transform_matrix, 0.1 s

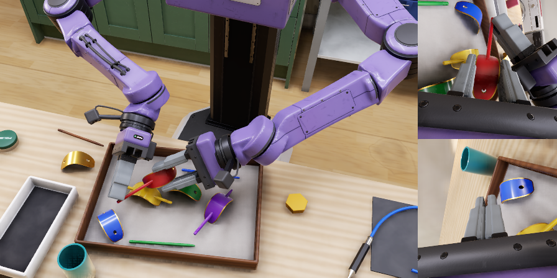R 694 -13 83, 89 8 -45, -34 -55 -77, 5. L 626 55 81, 42 -81 -40, -34 -55 76, 34. Camera 1045 309 768, -60 -23 -77, -35 94 0
right matrix: 0.308 -0.338 0.889 0.694 -0.833 -0.548 0.081 -0.013 0.460 -0.766 -0.450 0.083; gripper: 0.005
left matrix: 0.841 -0.339 0.422 0.626 0.187 -0.550 -0.814 0.055 0.508 0.763 -0.399 0.081; gripper: 0.034

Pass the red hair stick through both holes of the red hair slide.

right matrix: 0.309 -0.338 0.889 0.678 -0.832 -0.548 0.081 -0.003 0.460 -0.765 -0.451 0.082; gripper: 0.000
left matrix: 0.841 -0.339 0.422 0.626 0.187 -0.550 -0.814 0.055 0.508 0.763 -0.399 0.082; gripper: 0.000
